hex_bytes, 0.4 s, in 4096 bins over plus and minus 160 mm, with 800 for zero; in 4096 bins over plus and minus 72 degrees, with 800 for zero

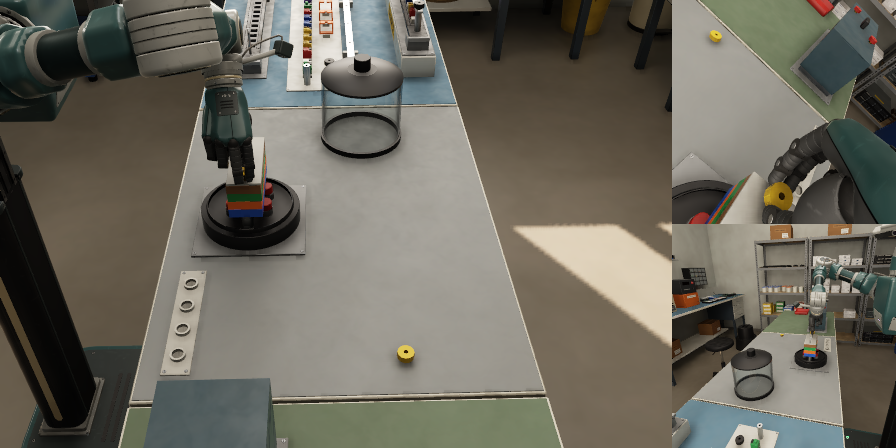R -157 677 938, 0 100 0, 16 0 -99, 16, tips 15 30 124, 23 60 125, 6 62 126, -9 40 63, -21 39 56. Base. Camera 832, 0 65 76, 100 0 0

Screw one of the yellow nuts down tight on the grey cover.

7F68128077FC802D29FF18068257F38057E37F87FD7E67F08017FF7DF7F88077DF800800800
